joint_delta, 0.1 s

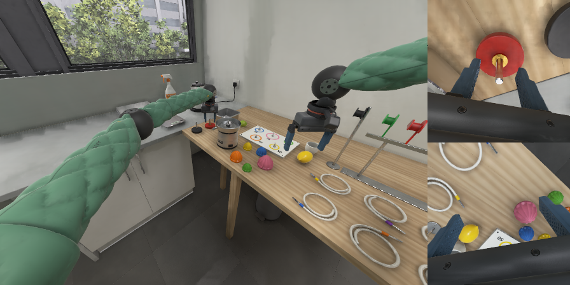R joints -18 131 22 131 120 -65 49, 556 -320 198, 0 0 -100, 0 100 0, 110. L joints 89 8 -87 43 -98 84 -145, 1080 22 50, 13 0 -99, 0 100 0, 52. Torso joints 615. Camera 153 -4 492, 83 0 -56, 0 -100 0

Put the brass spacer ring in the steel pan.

R501499500501500500500500 L491502497502496489502500
